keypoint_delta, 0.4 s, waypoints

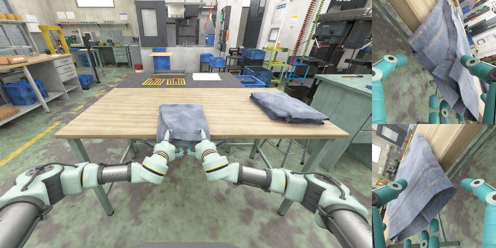R 66 441 549, -14 31 94, 5 95 -31, 96, tips 0 -56 147, 48 28 147, -48 28 147. L -72 441 542, 13 31 94, 4 -95 30, 95, tips 0 55 146, 48 -28 147, -48 -28 147. Base. Head 0 32. Camera 427, 0 53 85, 100 0 0

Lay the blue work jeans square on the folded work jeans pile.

R500500521500496502501504499t500500500i500500500m500500500 L500500527500495502499504499t500500500i500500500m499500500 B500500500 E501500
